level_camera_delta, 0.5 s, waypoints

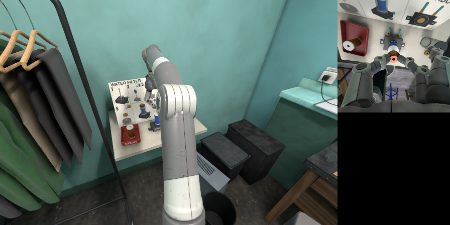R -74 419 727, 2 100 3, 86 -3 51, 17, tips 0 -21 175, 30 95 176, 0 20 178, -30 95 176. Base. Head -41 33. Camera 600, 0 55 83, 100 0 0

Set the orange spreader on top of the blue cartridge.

R500511501501500499484t500504499i500499500m500492497r500499500 B500500500 E501500
